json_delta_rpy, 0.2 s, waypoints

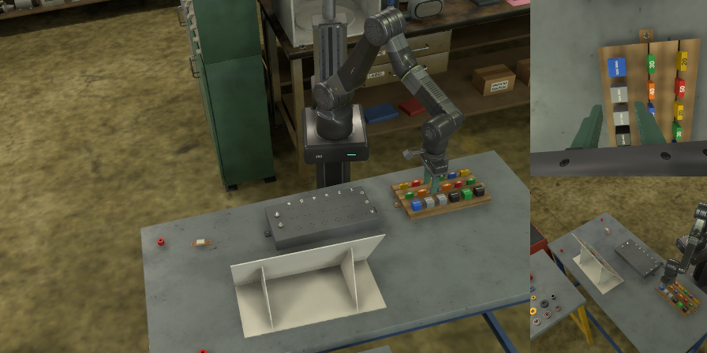R 532 284 116, 0 0 -100, -97 -24 0, 39. Base. Camera 1976 -102 1406, -76 -8 -64, -2 100 -9

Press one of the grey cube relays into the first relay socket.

{"arm": {"position": {"x": 0.7, "y": 1.9, "z": -3.9}, "rotation": {"roll": 0.3, "pitch": -0.1, "yaw": 0.2}}, "base": {"forward": -0.2, "left": -0.1, "turn_left": 0.0}}
